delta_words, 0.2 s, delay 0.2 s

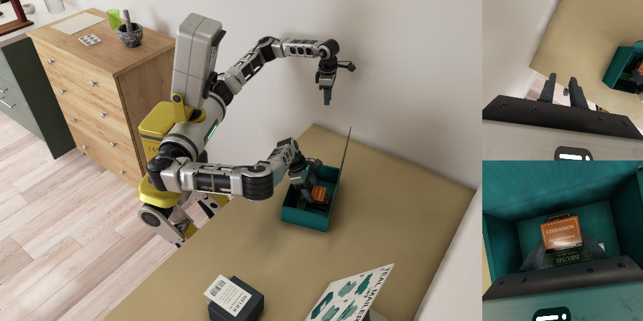R 229 1030 947, 47 86 -17, -34 0 -94, 69. L 314 858 1277, 10 99 -4, -33 0 -94, 26. Base. Camera 1082, -2 68 74, 100 3 0

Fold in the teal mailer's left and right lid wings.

R down 1 tipaway 0 open 15 L right 0 B500500500
